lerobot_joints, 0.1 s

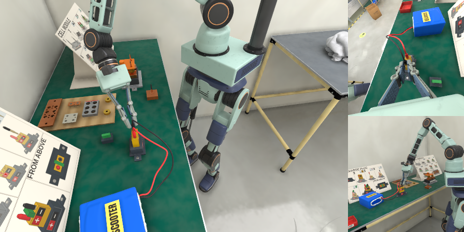R joints 44 41 25 118 44 41 -138, 466 18 103, 17 67 -72, 97 -24 1, 10. Torso joints 425. Base. Camera 678 444 585, -49 -50 -71, -71 70 -1
{"j1.pos": 44.3, "j2.pos": 41.2, "j3.pos": 24.6, "j4.pos": 117.8, "j5.pos": 43.8, "j6.pos": 41.0, "j7.pos": -138.3, "grip.pos": 7, "t1.pos": 425.1, "forward.pos": 0.0, "left.pos": 0.0, "turn_left.pos": 0.0}

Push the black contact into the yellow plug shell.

{"j1.pos": 44.3, "j2.pos": 41.9, "j3.pos": 24.5, "j4.pos": 117.5, "j5.pos": 43.8, "j6.pos": 40.6, "j7.pos": -138.6, "grip.pos": 0, "t1.pos": 425.1, "forward.pos": -0.1, "left.pos": 0.1, "turn_left.pos": 0.0}
